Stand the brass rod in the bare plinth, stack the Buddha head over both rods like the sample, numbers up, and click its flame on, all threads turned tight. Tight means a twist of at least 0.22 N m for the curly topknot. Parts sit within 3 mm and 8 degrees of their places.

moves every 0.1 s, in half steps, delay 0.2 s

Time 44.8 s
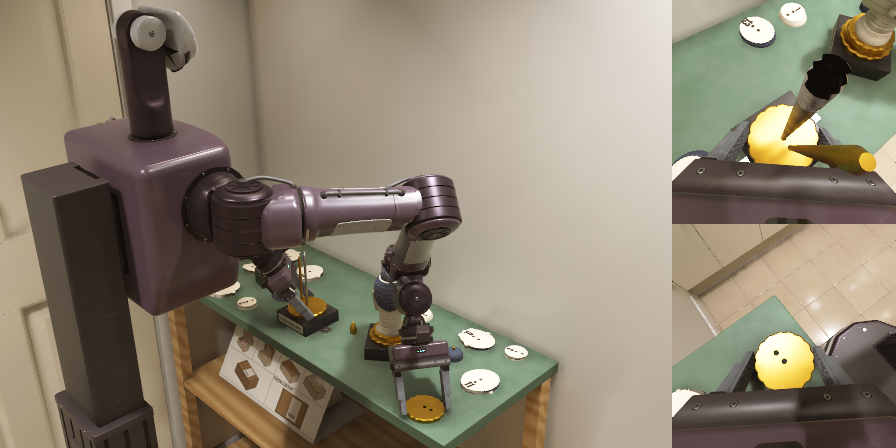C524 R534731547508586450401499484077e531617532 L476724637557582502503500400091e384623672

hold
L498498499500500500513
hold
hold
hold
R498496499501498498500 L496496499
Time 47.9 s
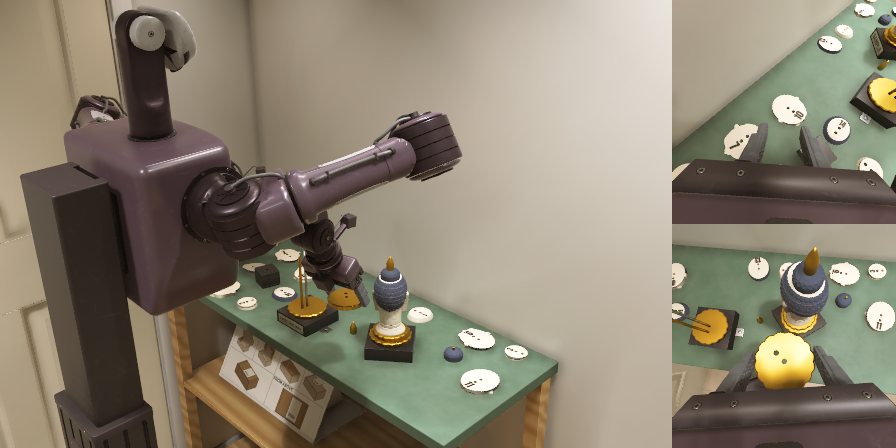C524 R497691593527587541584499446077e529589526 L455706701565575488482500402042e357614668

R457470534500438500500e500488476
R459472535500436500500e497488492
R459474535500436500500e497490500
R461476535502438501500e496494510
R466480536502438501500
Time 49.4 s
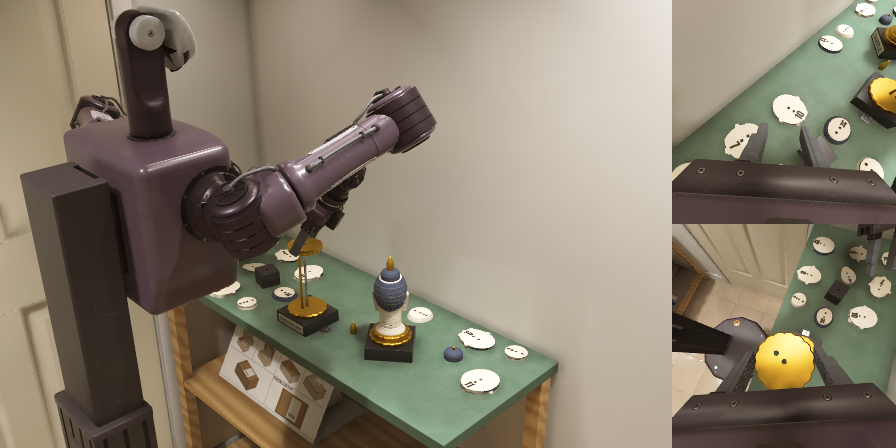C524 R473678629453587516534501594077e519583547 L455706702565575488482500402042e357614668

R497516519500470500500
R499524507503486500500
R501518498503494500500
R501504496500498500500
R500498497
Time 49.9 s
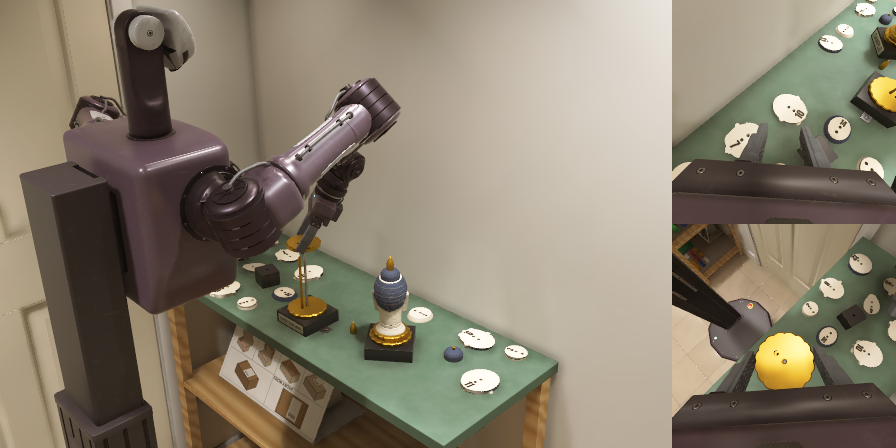C524 R472683637450587499498500600077e508586563 L454706702565575488482500402042e357614668

hold
hold
R500502494500498500500
R500506494
R501510496500498500500
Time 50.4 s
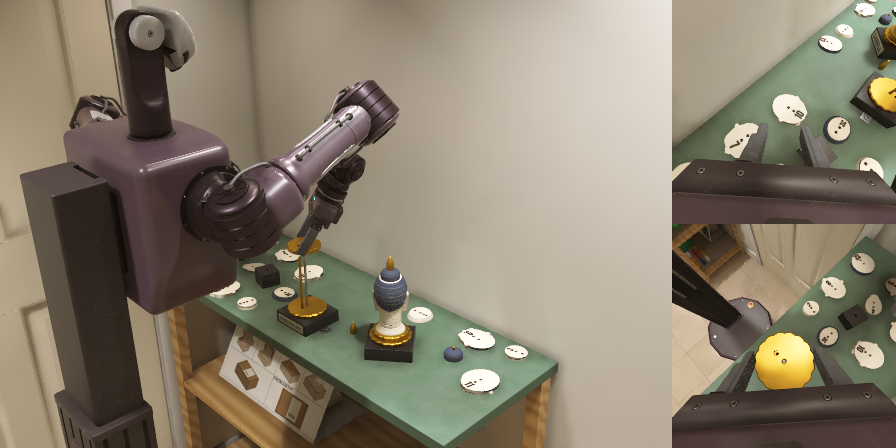C524 R472683637450587498497500600077e507586564 L454706702565575488482500402042e357614668

R500514497
R498518496
R498518496
R500510497
hold
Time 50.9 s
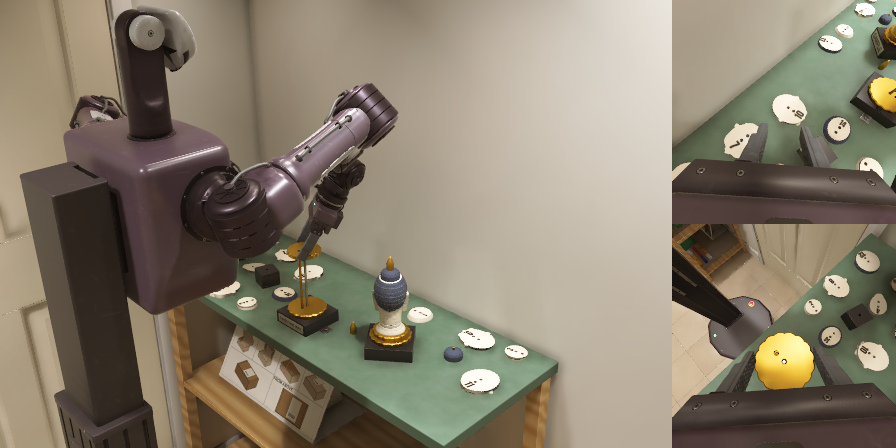C524 R472687637450587497496501600077e507588565 L455706701565575488482500402042e357614668

hold
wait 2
R501498496
R502498494
hold
hold
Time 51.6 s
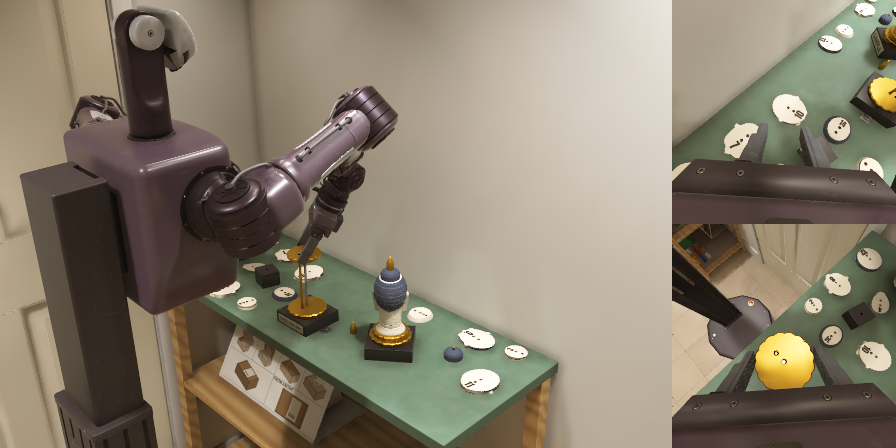C524 R472689637450587497496501600077e507589566 L455706702565575488482500402042e357614668

R501516496
R501538496
R501560496
R501576496
R500586497500502500500
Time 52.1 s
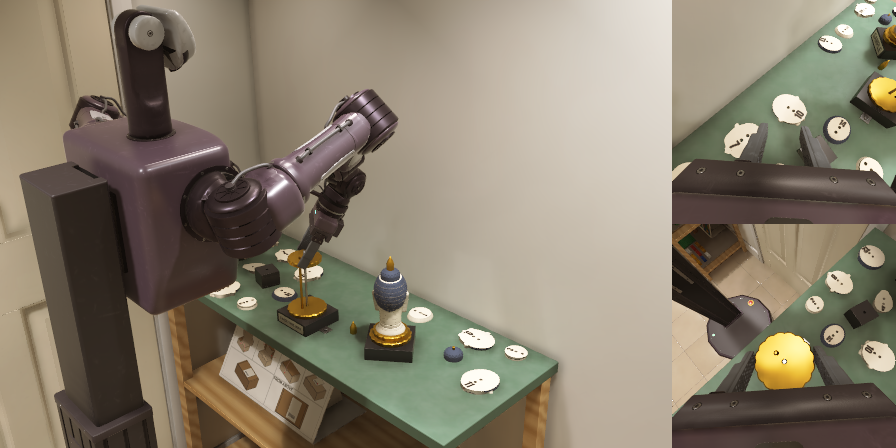C524 R472693637450586497495500600077e507592567 L454706701565575488482500402042e357614668

R500586497e496572520
R500572494e491566513
R501556496
R501540496
R501526496
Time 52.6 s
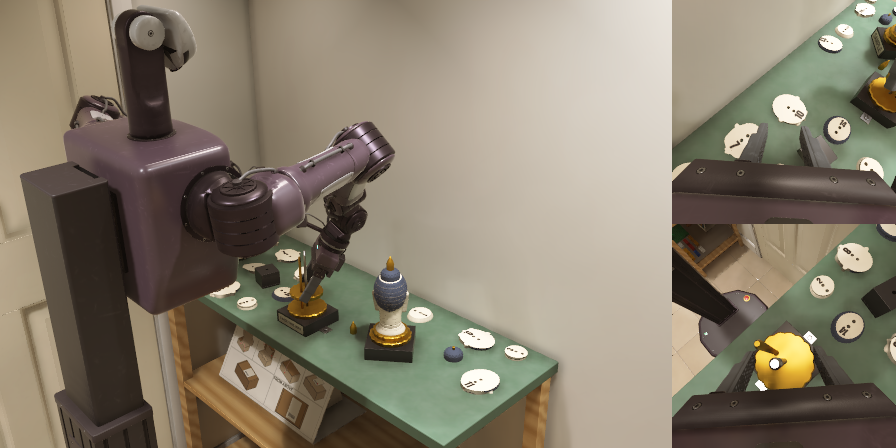C524 R472715637449586498496501600077e506608571 L455706702565575488482500402042e357614668

R501510496
hold
hold
hold
R501500496500500500513
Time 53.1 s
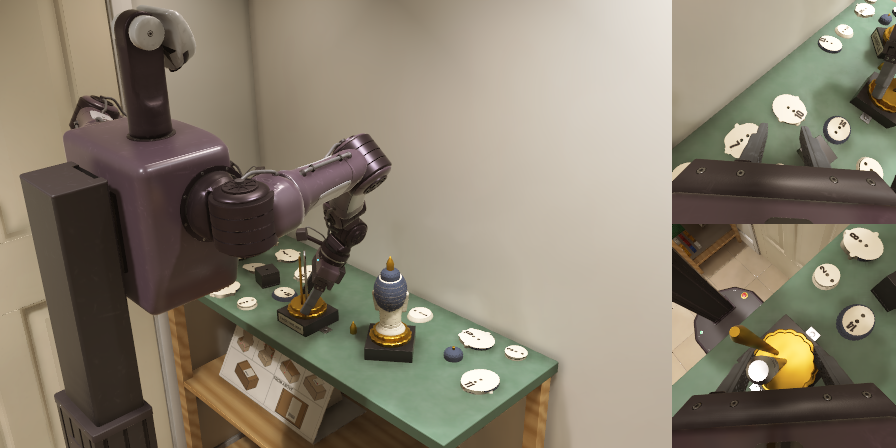C524 R472721637450586498496500600077e505612572 L455706701565575488482500402042e357614668

hold
hold
hold
hold
hold
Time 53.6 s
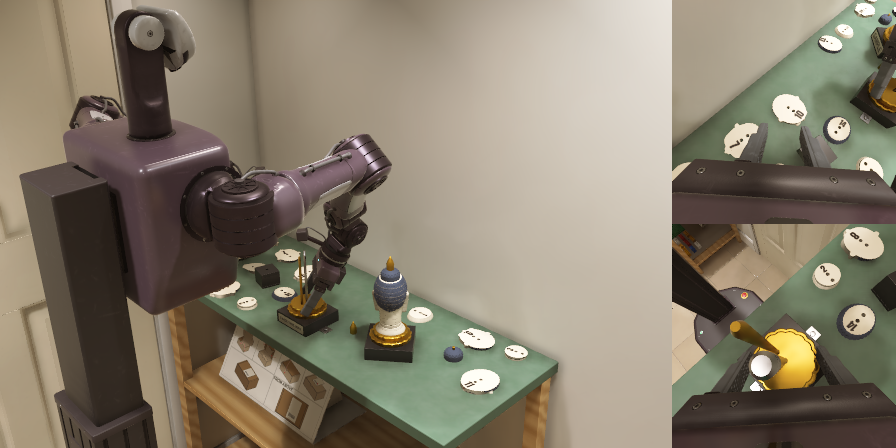C524 R472721637450586498496500600090e505612572 L455706701565575488482500402042e357614668

R504490498
R515474498
R532456496500504497496
R548444494501512493500
R554454486499524486493
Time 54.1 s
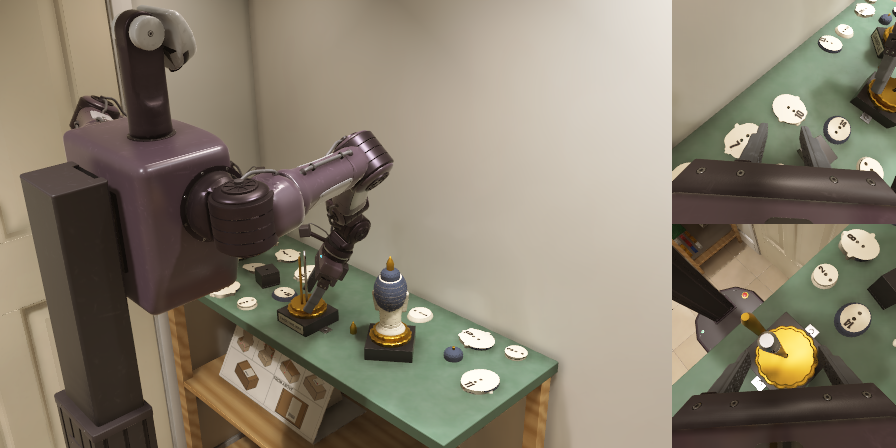C524 R475718637450587498497500600090e505611571 L455706702565575488482500402042e357614668

R552482477497542476500e537480461
R547506467494554468493e537496461
R546514463491558465500e522496474
R546514463486558467493e504490493
R544514462484558470500e495498506
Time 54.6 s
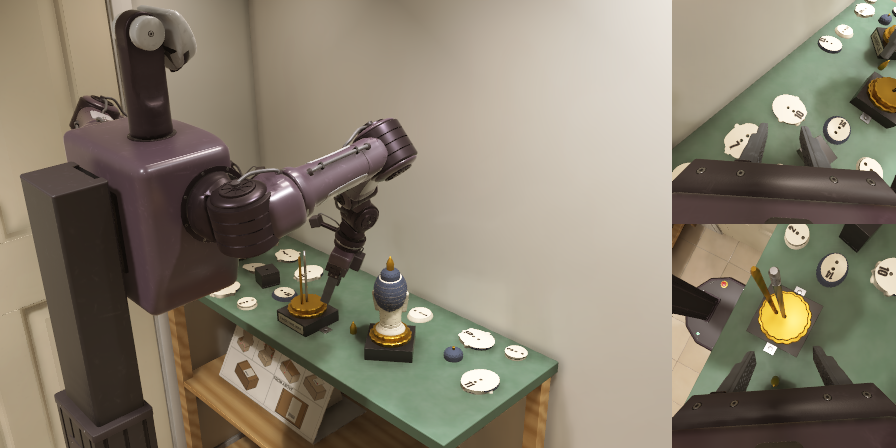C524 R489712631471595509532501595076e515602561 L455706701565575488482500402042e357614668

R539516465483552474493
R532522469483542480500
R523530477488530487493
R510532485494516492500e491538513
R504526493497506497493e502538504
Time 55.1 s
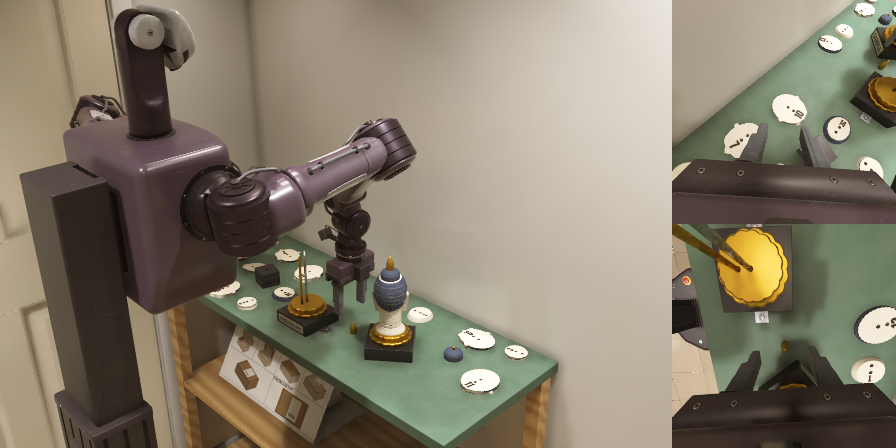C524 R500717623498600502572500569056e515602562 L454706701565575488482500402042e357613668

R500512494
R501502496500498500493
hold
R498498499501500498493
hold
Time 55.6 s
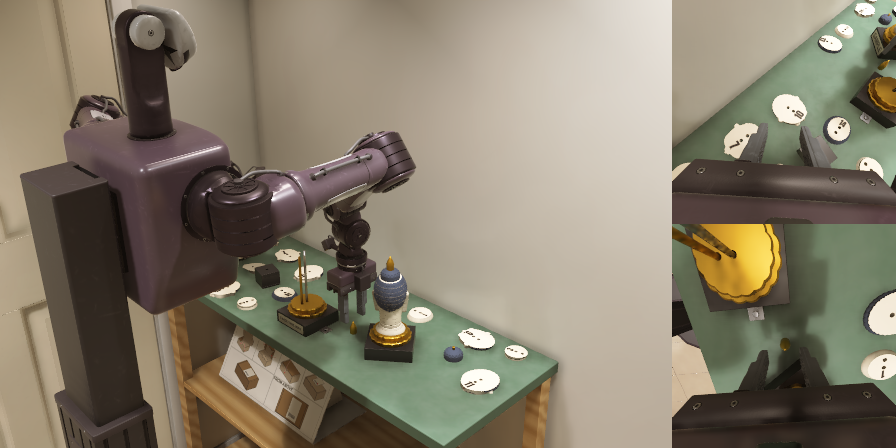C524 R500722622500600499575501566041e514608563 L455706701565575488482500402042e357614668

R500498497500500500497
R500498497
hold
L501496496
hold
hold
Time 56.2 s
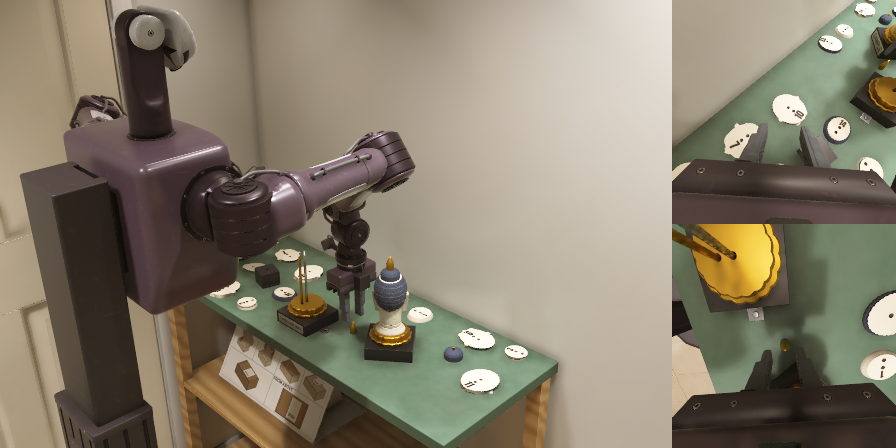C524 R500722622500600499575500566031e514608563 L455706701565575488482500402042e357614668

hold
R501510498
R501522498
R500530497
R500532497
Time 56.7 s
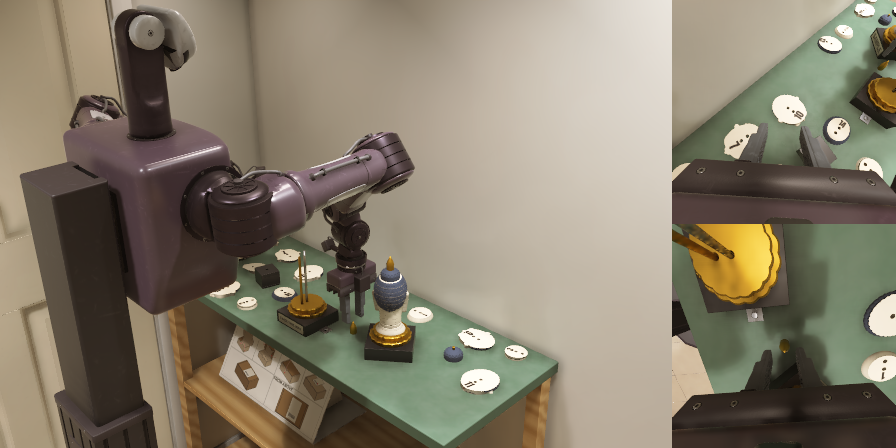C524 R501724622500600499575500566031e514609563 L455706701565575488482500402042e357614668

R500528497
R498522496
R500512497
hold
hold
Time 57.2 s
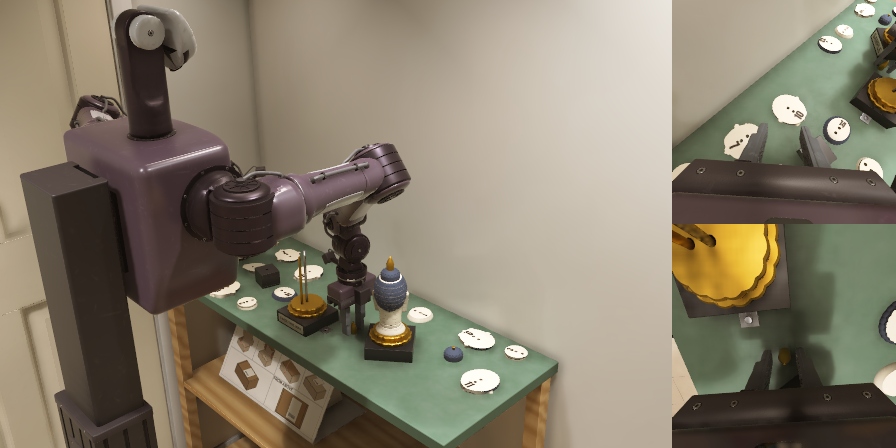C524 R500731622500600499575500566031e513614565 L455706701565575488482500402042e357614668

R500498497500500500469
hold
hold
hold
hold
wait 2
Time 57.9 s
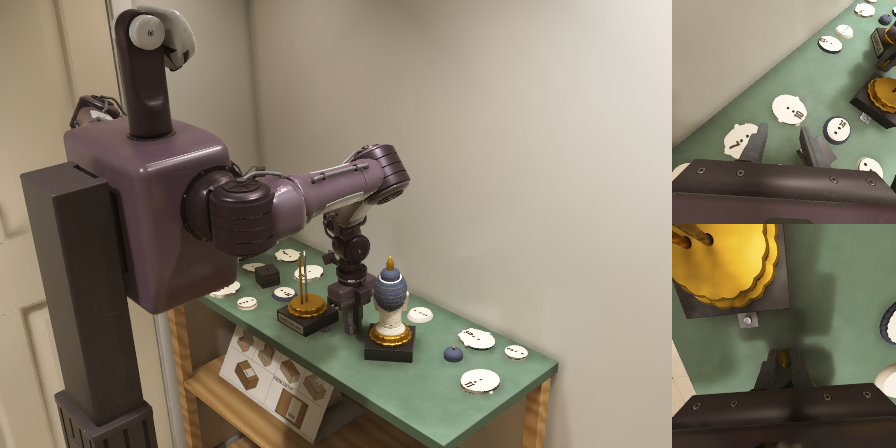C524 R501732622500600499575500566016e512615565 L455706701565575488482500402042e357614668

hold
R501476496
R501450496
R500432494
R492428488
R474442466
R452462445
